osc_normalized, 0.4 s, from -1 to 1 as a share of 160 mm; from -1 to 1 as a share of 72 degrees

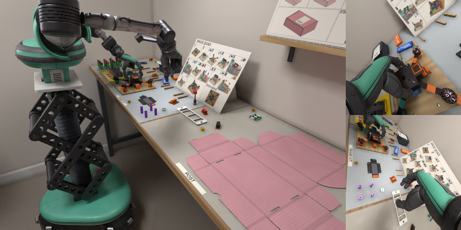R 387 -366 186, 1 0 -100, 65 76 1, 44, tips 15 17 124, 23 76 126, 6 76 125, -10 40 66, -21 39 60. L 373 62 72, 3 4 -100, -100 1 -3, 71, tips 15 -4 124, 24 -90 125, 6 -90 125, -10 -43 56, -22 -42 51. Base. Camera -44 -1193 494, 42 78 -47, 88 -48 -1

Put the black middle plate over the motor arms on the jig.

[0.000, 0.000, 0.000, 0.000, 0.000, 0.000, 0.08, 0.000, 0.000, 0.000, 0.000, 0.000, 0.000, 0.000, 0.000, 0.000, 0.000, 0.000, 0.000, 0.000, 0.000, 0.000, 0.004, 0.005, -0.104, 0.000, 0.000, 0.000, -0.16, 0.000, 0.000, 0.000, 0.000, 0.000, 0.000, 0.000, 0.000, 0.000, 0.000, 0.000, 0.000, 0.000, 0.000, 0.000, 0.000, 0.000, 0.000]
